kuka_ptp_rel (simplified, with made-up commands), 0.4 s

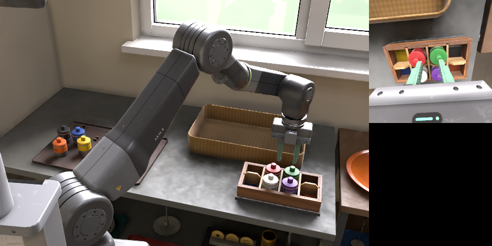R joints 41 61 53 0 66 -30, 519 -485 118, 0 0 -100, -19 -98 0, 34. Torso joints 479. Base. Camera -540 -289 858, 85 9 -51, 11 -99 0

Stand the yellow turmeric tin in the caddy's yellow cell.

PTP_REL {A1 -7.28, A2 -6.51, A3 11.71, A4 0.03, A5 -5.20, A6 7.26}
